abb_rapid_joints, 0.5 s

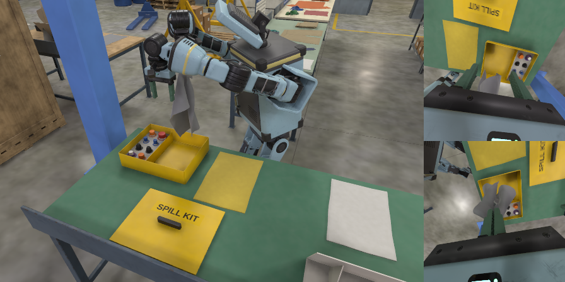R joints 125 2 -73 67 109 -115 118, 418 20 525, -1 0 -100, 70 71 -1, 2. L joints 125 15 -92 52 -73 109 84, 554 148 478, -2 1 -100, 70 -71 -1, 70. Torso joints 506. Base. Camera 753 1164 996, -30 -75 -59, -92 38 -1
T_ROB_R: MoveAbsJ [125.1,2.0,-73.2,67.4,108.9,-114.8,118.1], vmax, fine, tool0;
T_ROB_R: g_MoveTo 2.4;
T_ROB_L: MoveAbsJ [124.6,15.0,-91.7,52.2,-73.4,108.7,84.4], vmax, fine, tool0;
T_ROB_L: g_MoveTo 69.7;
Set_torso [506.5];
Set_base [0.0,0.0,0.0];

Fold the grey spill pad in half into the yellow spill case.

T_ROB_R: MoveAbsJ [125.8,2.0,-72.9,67.5,109.0,-115.0,118.4], vmax, fine, tool0;
T_ROB_R: g_MoveTo 1.1;
T_ROB_L: MoveAbsJ [125.3,15.2,-91.5,52.7,-73.4,108.8,84.7], vmax, fine, tool0;
Set_base [0.2,0.0,0.0];
